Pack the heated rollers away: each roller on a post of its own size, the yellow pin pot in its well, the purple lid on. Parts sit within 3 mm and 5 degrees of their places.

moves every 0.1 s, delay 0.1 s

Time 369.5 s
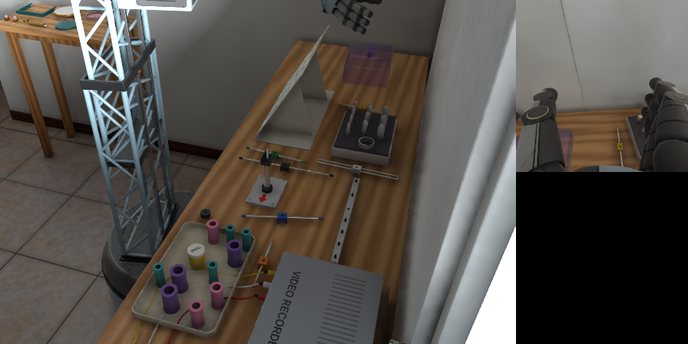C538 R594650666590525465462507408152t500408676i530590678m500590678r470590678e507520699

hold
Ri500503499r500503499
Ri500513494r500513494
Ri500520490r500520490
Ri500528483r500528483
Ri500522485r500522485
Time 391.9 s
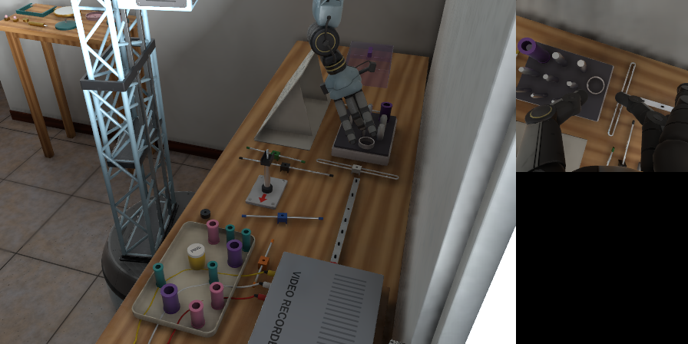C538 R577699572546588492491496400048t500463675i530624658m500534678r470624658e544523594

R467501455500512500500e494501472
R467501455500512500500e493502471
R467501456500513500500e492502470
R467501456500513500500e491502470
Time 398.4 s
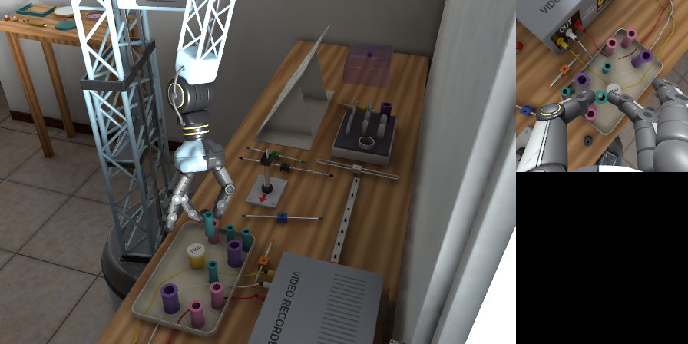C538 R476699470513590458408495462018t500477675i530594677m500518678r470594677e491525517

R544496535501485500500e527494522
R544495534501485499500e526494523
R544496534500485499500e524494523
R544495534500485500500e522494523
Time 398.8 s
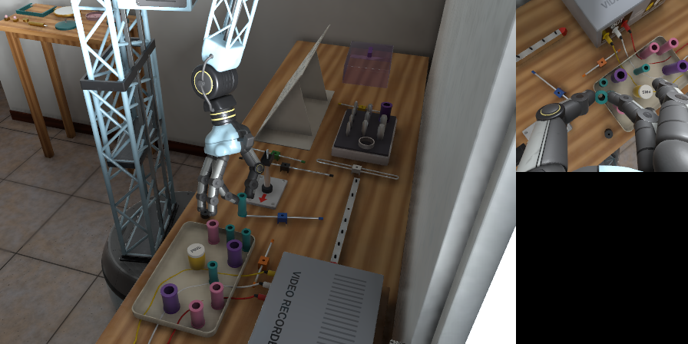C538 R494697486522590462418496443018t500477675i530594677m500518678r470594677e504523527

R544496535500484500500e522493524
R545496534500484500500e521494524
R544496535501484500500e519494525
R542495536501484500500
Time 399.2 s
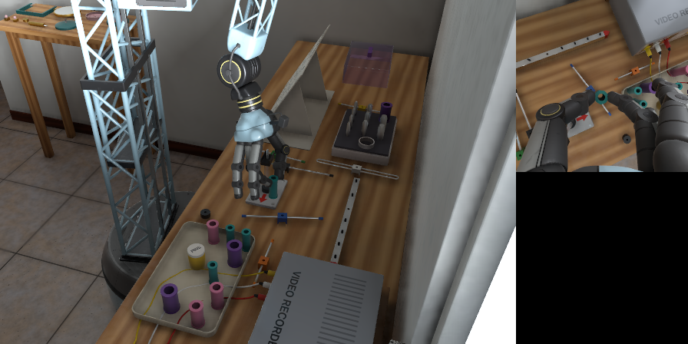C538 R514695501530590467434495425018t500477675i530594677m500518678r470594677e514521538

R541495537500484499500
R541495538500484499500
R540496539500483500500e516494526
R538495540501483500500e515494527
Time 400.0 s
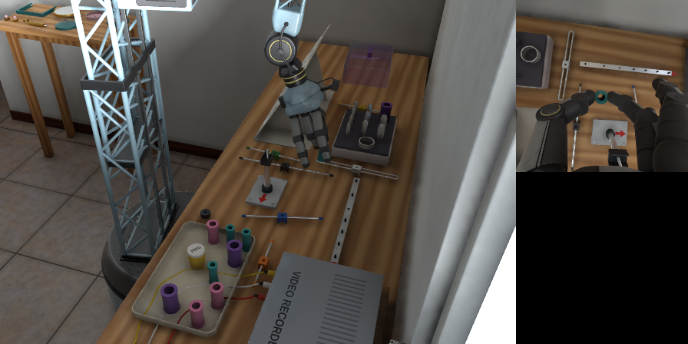C538 R547691536541590485476495403018t500477675i530594677m500518678r470594677e528515562

R531495547501484499500e510495526
R529495547501484499500
R526496549500484500500
R524496550500485500500
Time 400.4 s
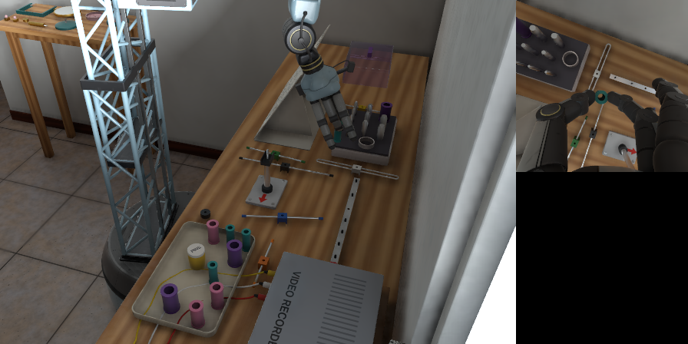C538 R560689557544590496500495400018t500477675i530594677m500518678r470594677e532512574

R522495552501485500500e506495528
R521495552501485500500e506495529
R519496552500486500500e505495529
R518496553500487500500e504495527
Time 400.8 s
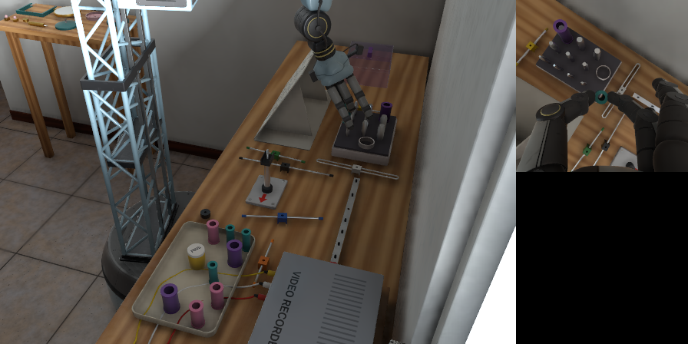C538 R569687579543590506522496403018t500477675i530594677m500518678r470594677e535510586

R518495553501487500500e503495527
R518495553501487500500e502496527
R518497551500488500500e502497525
R517499549500489500500e503500523
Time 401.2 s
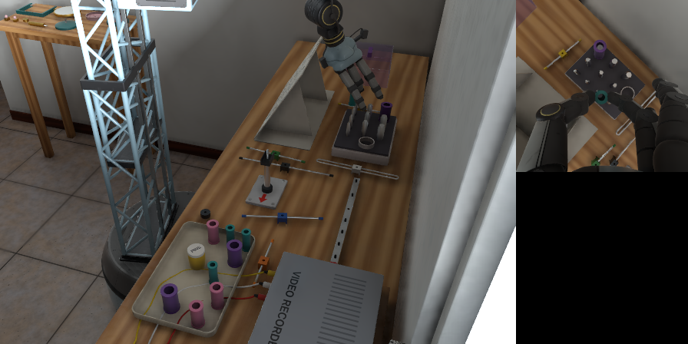C538 R576685602541590514540496409018t500477675i530594677m500518678r470594677e536508599

R515503543501490500500
R512508536501492499500
R508513523500494499500
R505516514500496500500
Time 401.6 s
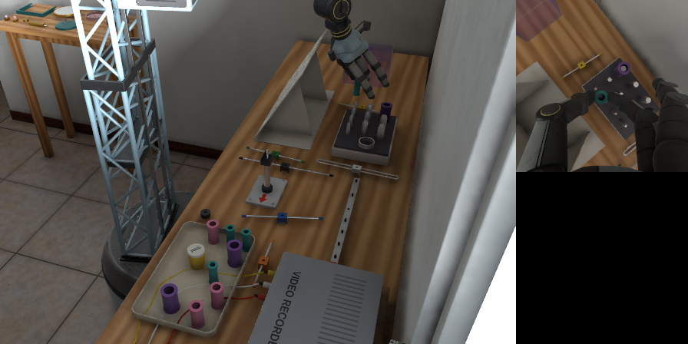C538 R582688620539590520552496415018t500477675i530594677m500518678r470594677e538510608

R503514506
R500510501
R500505500
hold
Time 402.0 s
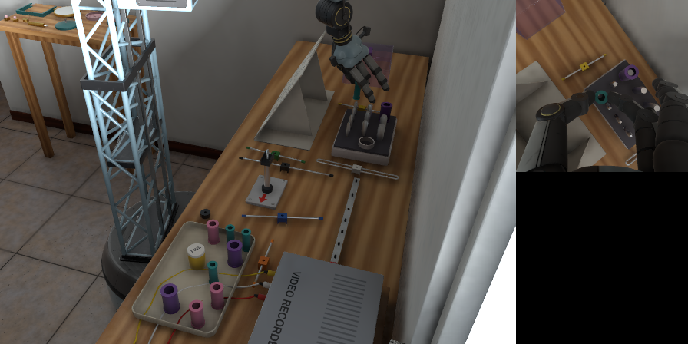C538 R583693622539590521554496416018t500477675i530594677m500518678r470594677e542515610

hold
hold
hold
R500503500
R501506500
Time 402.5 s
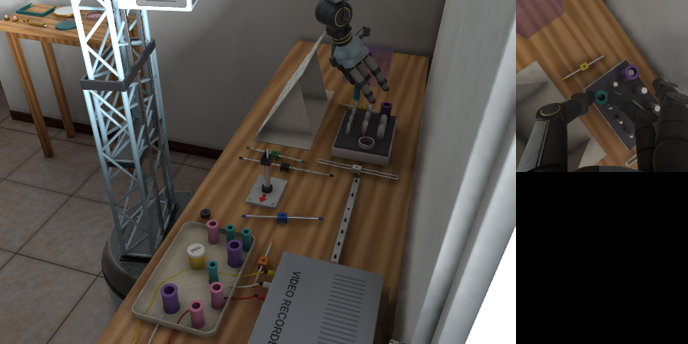C538 R583693622539590521554496416018t500477675i530594677m500518678r470594677e542516610

R501508500
R501508500
R500510500e505510507
R500513500e507513507
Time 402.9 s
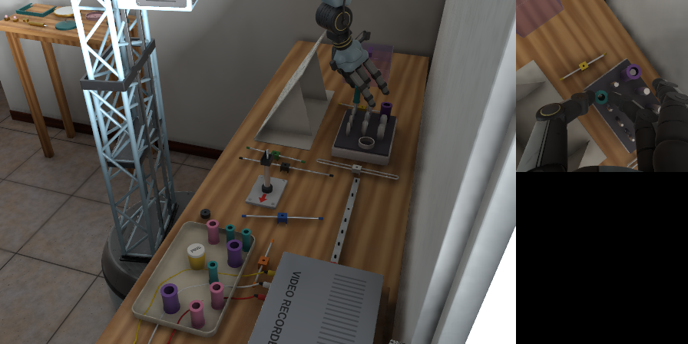C538 R583697622539590521554496416018t500477675i530594677m500518678r470594677e544519610

R500518500
R500520499
R499520499
R500516500
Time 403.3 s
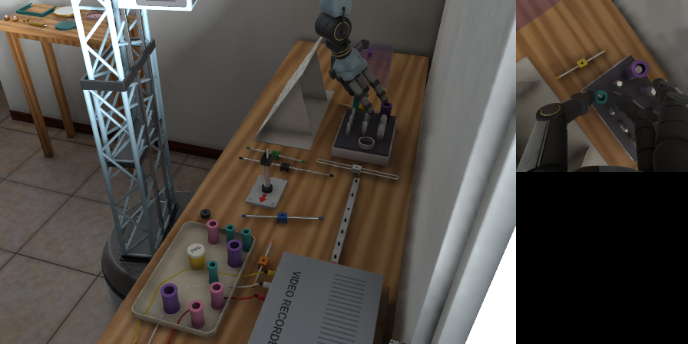C538 R583705622539590521554496416018t500477675i530594677m500518678r470594677e547526612

R500511501
R500507500
R500504500
R500501500
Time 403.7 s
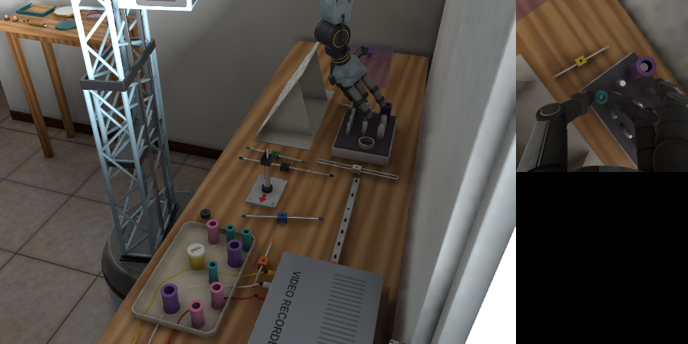C538 R583709622539590521554496416017t500477675i530594677m500518678r470594677e549531612

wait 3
R500500500t500504499m500495498
R500498500t500501500m500499500
R500495500t500499500m500501500
R499491500t500499500
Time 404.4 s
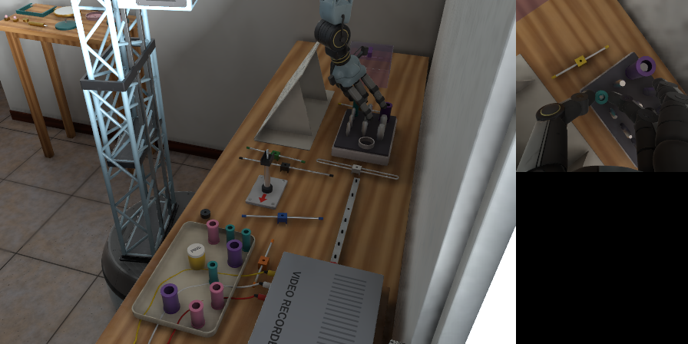C538 R583709622539590521554496416019t500477676i530594677m500519678r470594677e549531612

R499485497500501500500t500499500
R498482492500503500500t500498500m500501500
R495482480500505500500t500495500i500502499m500505500r500502499e492483492
R492485466500507500500t500490500i500516492m500510500r500515492
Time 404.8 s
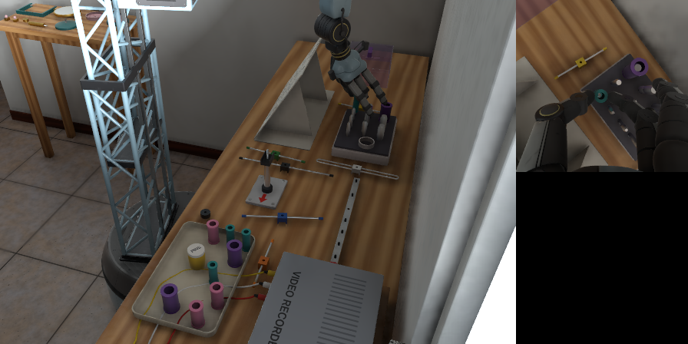C538 R583703621539590520552496415022t500475676i530594677m500520678r470594677e547525611

R490490455500509500500t500487499i500517491m500512500r500520489
R488496448500510500500t500488500i500516490m500513500r500520488
R487499445500511500500t500489500i500514490m500512500r500516489e495500468
R487500445500512500500t500492500i500514490m500510500r500511491e495501470
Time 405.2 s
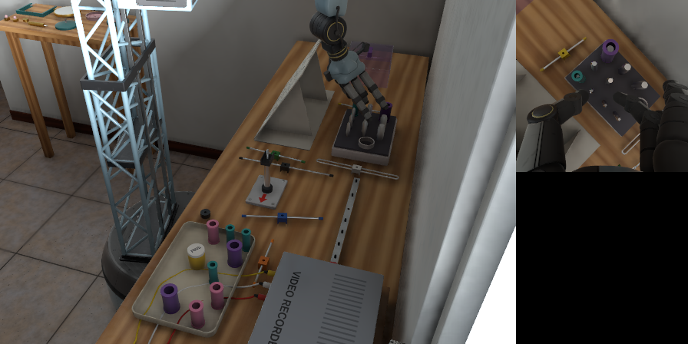C538 R579699603542590515541496409045t500463676i530610668m500532678r470613667e544521601

R487501446500513499500t500496500i500510492r500507494e495502470
R486501446499513499500t500498500e494502469
R485501446500513500500i500502498r500502498e493502470
R484501447500513500500i500504496
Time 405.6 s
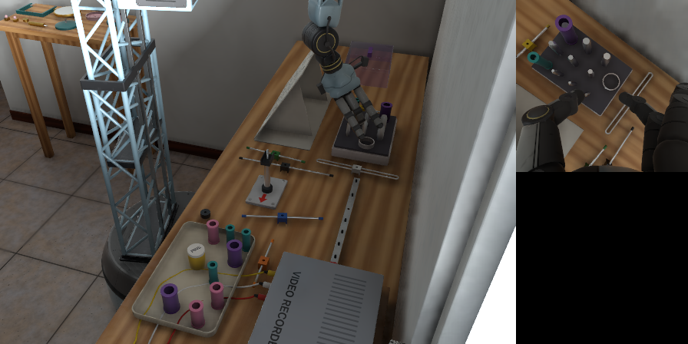C538 R574699579544589506524495403061t500457676i530622660m500541678r470623658e541522587

R482502448499514500500r500501499
R479501448499515500500
R477501449500514500500i500503497e490503472
R475501450500514500500e490503473
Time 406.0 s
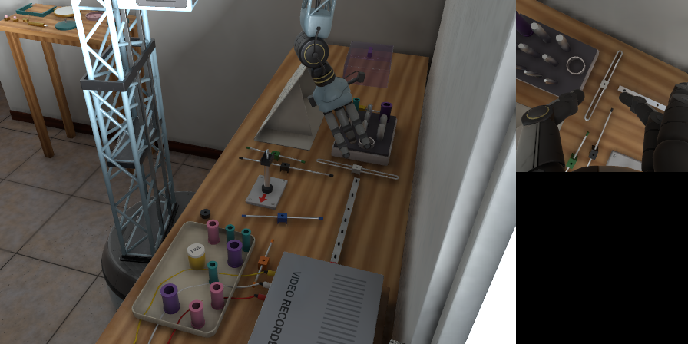C538 R566700556545589497503495400062t500457676i530622660m500541678r470624657e538523574

R473501452499515500500
R471501453499515499500
R469501454499515499500i500503497
R467501454500516500500e487503475
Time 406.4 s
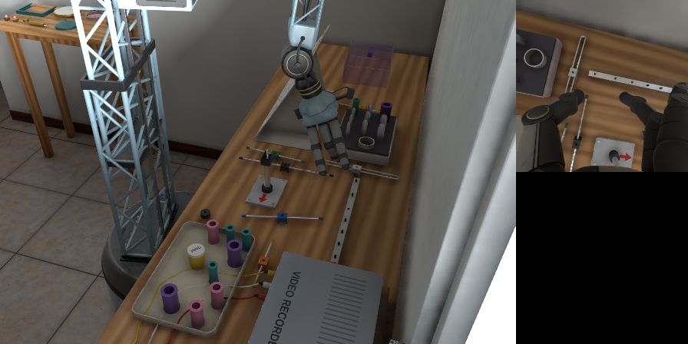C538 R555700535543589487482495402062t500457676i530621661m500541678r470625657e533524561

R466501456500516500500
R465501458499515500500i500503497
R463501459499515500500
R462501459500515500500i500503497e484503476
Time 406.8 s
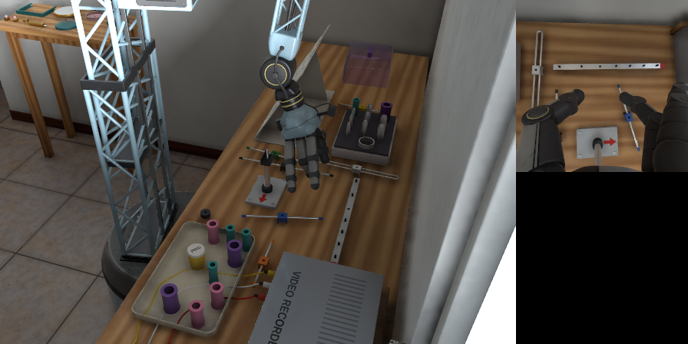C538 R541701516540589478460495409062t500457676i530619662m500541678r470625657e526525550

R461501460500515500500i500503497
R461501462499515500500i500503497
R460501462499516500500i500503497
R459500462499516500500e480503478
